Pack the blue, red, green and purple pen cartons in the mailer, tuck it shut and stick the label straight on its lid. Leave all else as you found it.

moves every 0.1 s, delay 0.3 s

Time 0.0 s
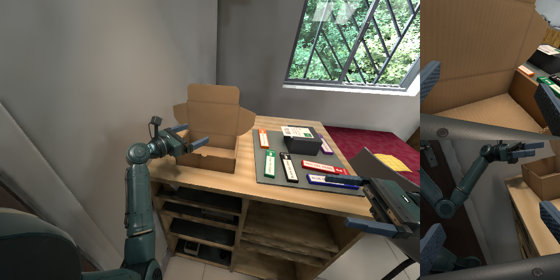C535 R572578306404507526526503596110e607597223 L489577377574506567567502426110e461613277 E519535

hold
R500498500 L500498500
R500492500e500492500 L500492500e500492500
R500484500e500483500 L500484500e500483500
R500478500e500478500 L500477500e500478500
R500474500e501477501 L500473500e500477502
R500474500e501477501 L500474500e500478502
R500477500e501478500 L500478500e500479501
R500480500e500479500 L500480500e500480499
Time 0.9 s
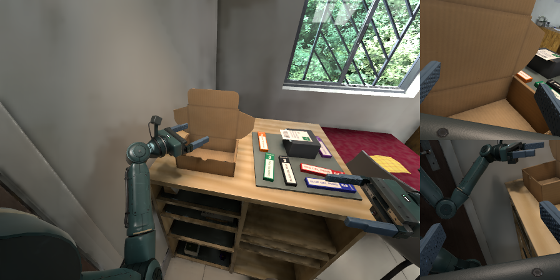C535 R572578306404507526526503596110e607597223 L489577377574506567567502426110e461613277 E519535

R500479500e500479500 L500480500e500479500
R500479500e499479500 L500479500e500479500
R500479500e500479500 L500479500e500479500
R500480500e500480500 L500480500e500479500
R500483500e499480499 L500483500e500480498
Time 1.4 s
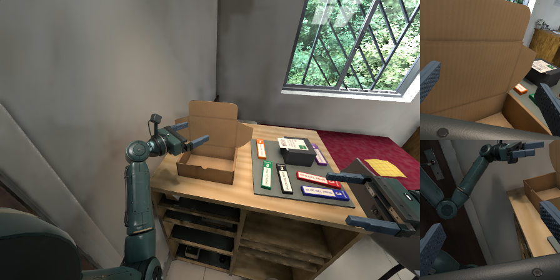C535 R572577306404507526526503596110e607597223 L489576377574506567567502426110e461612278 E519535

R500490500e498484499 L500490500e500484496
hold
R500500500 L500500500
hold
hold
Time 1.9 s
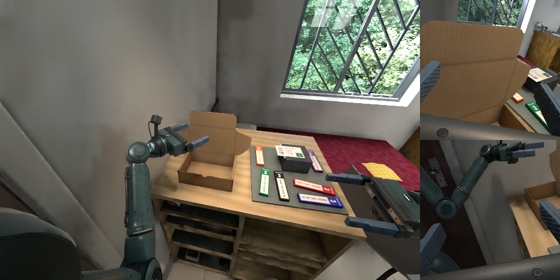C535 R572578306404507526526503596110e607597223 L489577377574506567567502426110e461613277 E519535

hold
R502502503499502499460
R504506506498505497460
R506512510496508496460
R509516513495510494460
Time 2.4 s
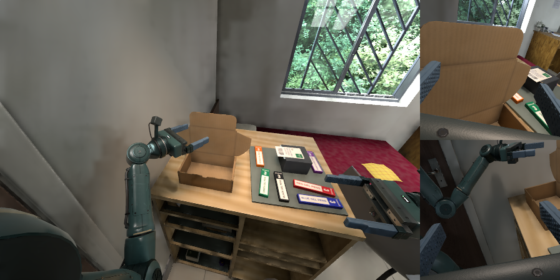C535 R572579306404507526527503596110e607597222 L489578377574506567567502426110e461613277 E519535

R511520516493512493460
R512521518493514492500
R513522519493515492500
R513521518493515492500
R512520515492515491500
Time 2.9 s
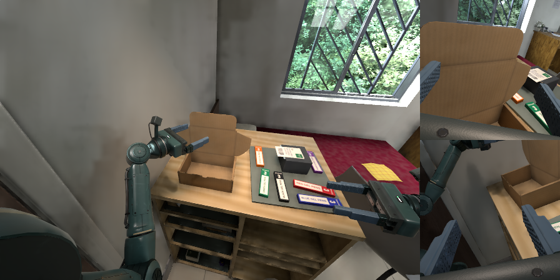C535 R576587313411520541543509590067e608596220 L489577377574506567567502426110e460613277 E519535

R512518512492515491500
R511515508492515491500
R510511504492515492500
R508506498493515492500
R506502492493515491500e508490483
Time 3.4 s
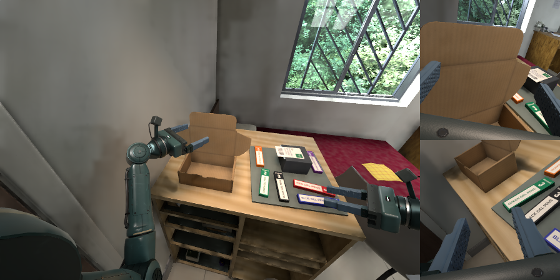C535 R583597321429539559567511573049e611594217 L489577377574506567567502426110e461613277 E519535

R504496485492515491500
R502490479492515492500
R499485472493514492500
R498482468493514492500
R497482469493513493500
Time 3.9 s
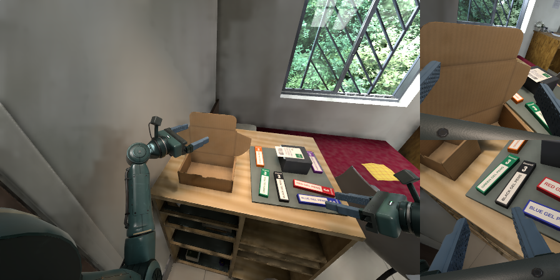C535 R586598317455557568586508551049e615589208 L489578377574506567567502426110e460613277 E519535

R498485474494511495500
R499489482496508496500
R499493489497505497500
R500497494
hold
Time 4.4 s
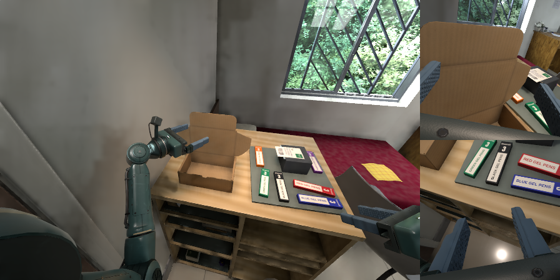C535 R585589302478569569596501529049e621577198 L489578377574506567567502425110e460613277 E519535

hold
hold
hold
L499501501501499502500
L498502502502498504500
L496504504503497507500
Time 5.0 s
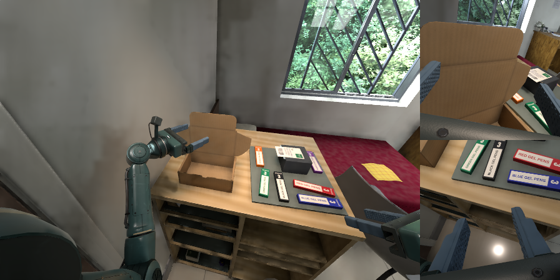C535 R585588300482571568597500526049e622575197 L489578377574506567567502426110e460613277 E519535

L494506505504496511500
L491507506505495514500
L488507507506494517500
L486507508508493520500
L484507509509492524500e493501501
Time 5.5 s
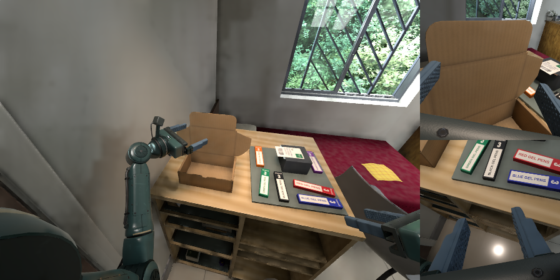C535 R585588300482571568596500526049e622575197 L487580379570512571569515429110e459613277 E519535

L481506510510492526500e493501501
L478503510511491529500e490501501
L474500509513491532500e487501500
L473495508514491535500
L471491507514490538500
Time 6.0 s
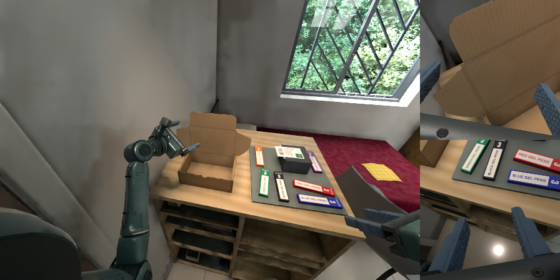C535 R585588300482571568596500526049e622575197 L479583384551524582564553445110e455614277 E519535

L470486505515490540500
L469479503517490542500
L469470501519489545500
L469460498522488549500e483499497
L470449493526487555500e480499495
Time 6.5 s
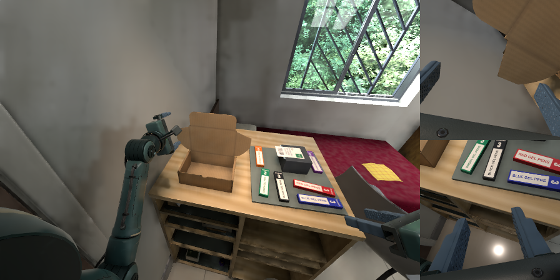C535 R585588300482571568596500526049e622575197 L464578387518523596519595474110e446614277 E519535

L476440487529487561500e475499494
L488436480531488564500e472498493
L496432473534488567500e471496493
L502429466537487570500
L515445465536487570500
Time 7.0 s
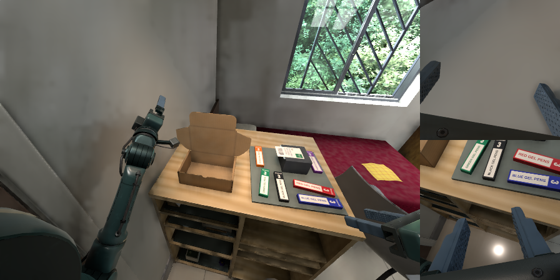C535 R585588300482571568597500526049e622575197 L452557384495482598433573510110e435613275 E519535

L533470466533488570500
R497498499 L497498498501500501500
hold
hold
hold
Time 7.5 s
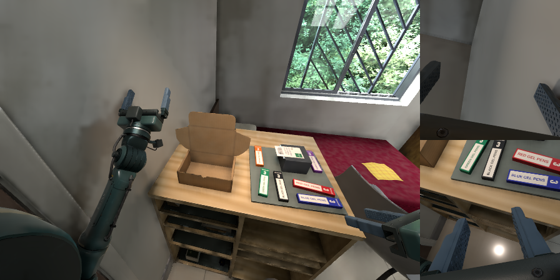C535 R585588300481571568596500526049e621575197 L454538374508448585402509515110e424612273 E519535

hold
L497500499500500500500
hold
hold
L497500499500500500500
Le506502499
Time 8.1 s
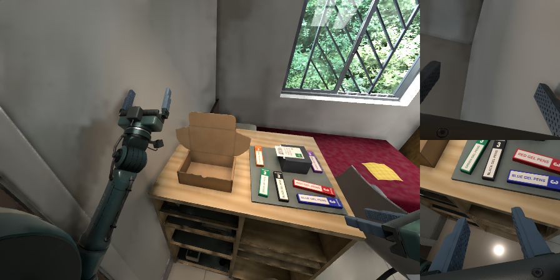C535 R585588300481571568596500526049e621575197 L455538374509448585402510516110e425612272 E519535

hold
L496501500e510504498
Le506503499
R499499500
hold
hold
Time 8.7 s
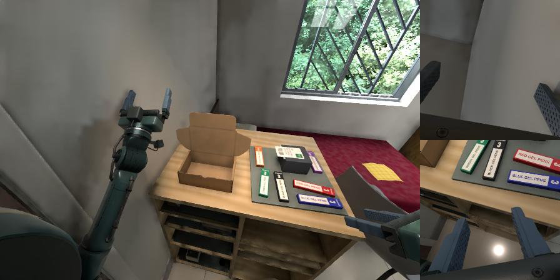C535 R585588300482571568597500526049e621575197 L455538374509448585402509516110e428613272 E519535

hold
B500497501
B501493502
B502487503
L501500500 B503482503
B504478505
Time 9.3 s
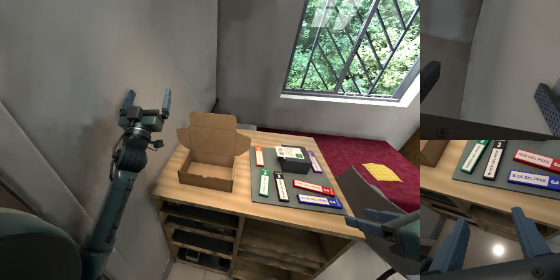C535 R585588300482571568597500526049e622575197 L455538374509448585402510516110e429613272 E519535

B504474506
B504470507
B505468507
B506465507
B506463508
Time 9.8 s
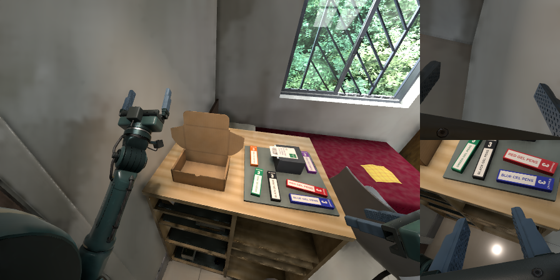C535 R585588300482571568597500526049e621575197 L455538374509448585402510516110e428613272 E519535

B506462508
B506462509
B506462508
B506463508
B506465508
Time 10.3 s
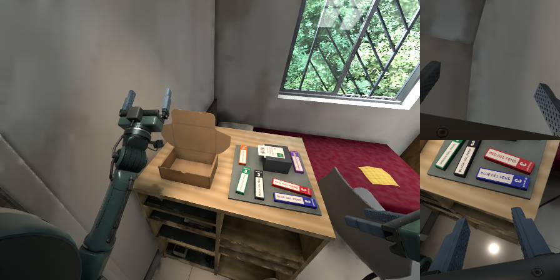C535 R585588300482571568596500526049e620575197 L455538374509448585402510516110e427613273 E519535

B505468508
B504470507
B504473506
B504477505
B503482504
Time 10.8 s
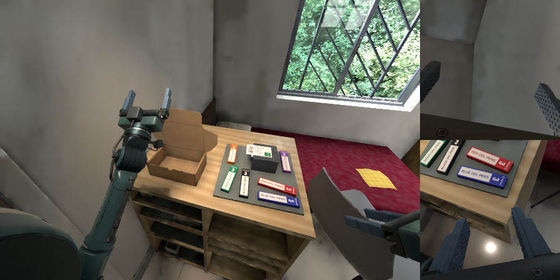C535 R585588300482571568596500526049e620575197 L455538374509448585402510516110e428613272 E519535

B502487503
B501492501
hold
hold
hold
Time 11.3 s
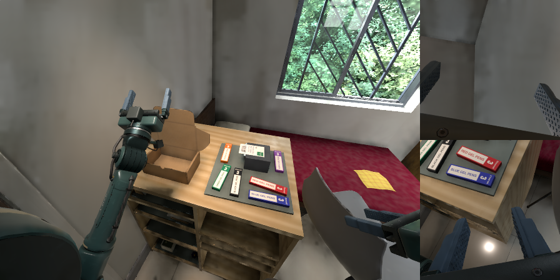C535 R585588300482571568596500526049e621575197 L455538374509448585402509516110e428613272 E519535

hold
hold
hold
L501499499501499502500
L503495496504498508500
L507491491508497515500
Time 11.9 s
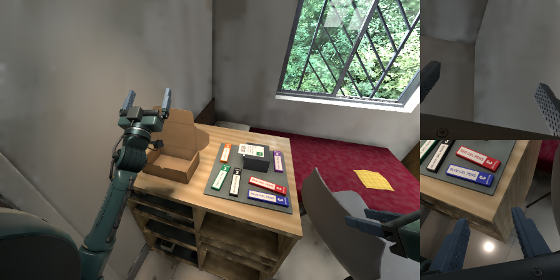C535 R585588300482571568596500526049e622575197 L455538374509448585402510516110e429613272 E519535

L511488486512495524500
L518488481516494532500
L526491477520493539500
L534498474523492546500
L540508472525492552500
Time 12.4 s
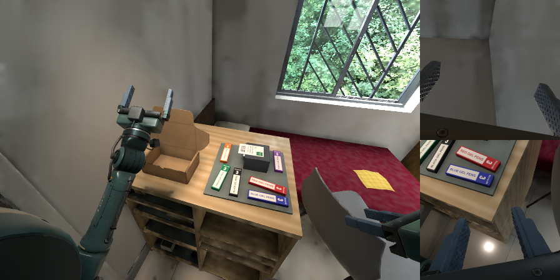C535 R585588300482571568596500526049e622575197 L458535371516442580401487511110e426613271 E519535

L544522472527494556500e473490495
L544538472528496560500e476490495
L538554475529498562500e476488495
L528567478528501562500e474486495
L515576481526503562500e475485496
